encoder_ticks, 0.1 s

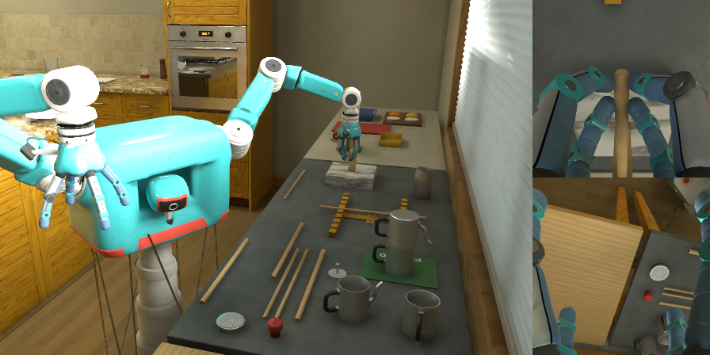R joints 139 81 -112 96 -53 98 126, 408 -348 320, 0 0 -100, 0 100 0, 126, tips 0 -73 123, 72 0 123, 0 72 123, -72 0 123. L joints 54 138 -87 91 -54 71 -145, 142 724 140, 1 1 -100, -25 -97 -1, 17, tips 0 15 123, 15 0 123, 0 -15 123, -16 0 122. Torso joints 401. Base. Camera 1217 -659 664, -70 64 -33, 67 74 0
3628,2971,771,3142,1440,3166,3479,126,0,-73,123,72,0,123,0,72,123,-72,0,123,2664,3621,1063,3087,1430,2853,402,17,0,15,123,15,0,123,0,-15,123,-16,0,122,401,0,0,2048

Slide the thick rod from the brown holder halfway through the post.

3628,2971,771,3142,1440,3166,3479,126,0,-73,123,72,0,123,0,72,123,-72,0,123,2664,3621,1064,3087,1429,2853,402,20,0,18,123,17,0,123,0,-17,123,-18,0,122,401,0,0,2048
